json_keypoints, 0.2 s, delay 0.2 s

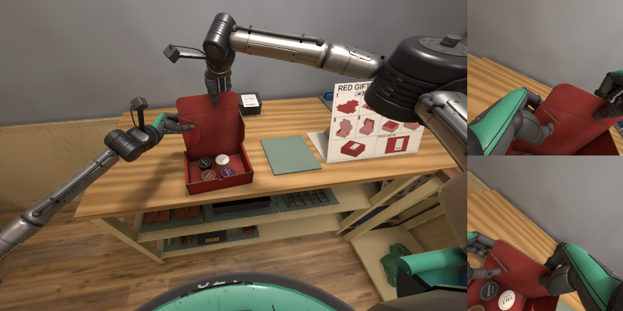R 582 -27 249, -4 -1 -100, 100 5 -4, 0, tips 15 38 124, 22 50 125, 4 51 124, -13 51 121, -29 52 109. L 566 64 185, 31 -85 -43, -93 -36 5, 17, tips 15 -32 123, 21 -63 125, 4 -64 125, -13 -61 121, -27 -63 109. Base. Head -9 47. Camera 88 -12 546, 66 -10 -75, -15 -99 0
{"right": {"points": [586.4, -26.0, 369.1, 571.6, -27.5, 249.6, 591.5, -26.5, 248.8], "thumb": [14.8, 38.2, 124.0], "index": [21.9, 49.5, 125.4], "middle": [4.0, 51.2, 123.9], "ring": [-13.1, 51.5, 121.3], "little": [-28.8, 52.2, 109.1]}, "left": {"points": [528.9, 165.4, 237.4, 548.4, 57.0, 186.3, 582.9, 70.4, 184.5], "thumb": [15.0, -31.7, 123.3], "index": [20.6, -63.0, 124.7], "middle": [4.1, -64.4, 124.8], "ring": [-12.5, -61.4, 121.2], "little": [-27.2, -63.4, 109.4]}, "base": [0.0, 0.0, 0.000], "head": [-0.151, 0.821]}

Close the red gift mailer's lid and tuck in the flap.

{"right": {"points": [586.7, -25.7, 362.1, 571.1, -27.4, 242.7, 591.0, -26.5, 241.8], "thumb": [19.1, 69.0, 109.2], "index": [18.8, 32.1, 117.7], "middle": [4.7, 46.0, 122.0], "ring": [-11.1, 47.4, 119.2], "little": [-27.8, 50.2, 109.1]}, "left": {"points": [527.8, 164.4, 237.3, 555.3, 59.2, 185.7, 573.9, 66.4, 184.7], "thumb": [16.1, -38.6, 122.6], "index": [20.6, -59.4, 124.7], "middle": [4.1, -62.3, 124.8], "ring": [-12.5, -59.2, 121.2], "little": [-27.3, -61.3, 109.5]}, "base": [0.0, 0.1, 0.000]}
